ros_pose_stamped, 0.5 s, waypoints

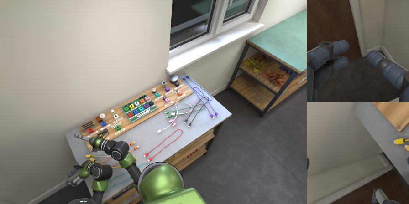R 563 -68 1024, 69 37 -62, -44 -47 -77, 126, tips 0 -75 145, 12 74 146, -12 74 146. L 474 106 925, 23 87 -43, 90 -36 -24, 24, tips 0 21 146, 12 -20 146, -12 -20 146. Base. Camera -35 -124 1995, 51 -33 -79, -56 -83 -2
right_pose: {position: {x: 0.5628, y: -0.0681, z: 1.0243}, orientation: {x: -0.816, y: 0.381, z: -0.260, w: 0.350}}
right_gripper: {position: 0.1261}
right_thumb: {thumb_x: 0.0000, thumb_y: -0.0753, thumb_z: 0.1453}
right_index: {index_x: 0.0115, index_y: 0.0738, index_z: 0.1464}
right_middle: {middle_x: -0.0115, middle_y: 0.0741, middle_z: 0.1464}
left_pose: {position: {x: 0.4744, y: 0.1055, z: 0.9254}, orientation: {x: -0.732, y: -0.421, z: -0.377, w: 0.380}}
left_gripper: {position: 0.0238}
left_thumb: {thumb_x: 0.0000, thumb_y: 0.0210, thumb_z: 0.1455}
left_index: {index_x: 0.0115, index_y: -0.0200, index_z: 0.1465}
left_middle: {middle_x: -0.0115, middle_y: -0.0200, middle_z: 0.1465}
base: {forward: 0.0000, left: 0.0000, turn_left: 0.000}

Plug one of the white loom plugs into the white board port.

right_pose: {position: {x: 0.5634, y: -0.0709, z: 1.0243}, orientation: {x: -0.815, y: 0.381, z: -0.259, w: 0.351}}
right_thumb: {thumb_x: 0.0000, thumb_y: -0.0751, thumb_z: 0.1451}
right_index: {index_x: 0.0115, index_y: 0.0738, index_z: 0.1465}
right_middle: {middle_x: -0.0115, middle_y: 0.0736, middle_z: 0.1466}
left_pose: {position: {x: 0.4748, y: 0.1033, z: 0.9258}, orientation: {x: -0.732, y: -0.420, z: -0.378, w: 0.381}}
left_gripper: {position: 0.0244}
left_thumb: {thumb_x: 0.0000, thumb_y: 0.0212, thumb_z: 0.1456}
left_index: {index_x: 0.0115, index_y: -0.0203, index_z: 0.1466}
left_middle: {middle_x: -0.0115, middle_y: -0.0203, middle_z: 0.1466}
base: {forward: 0.0014, left: -0.0627, turn_left: 0.000}
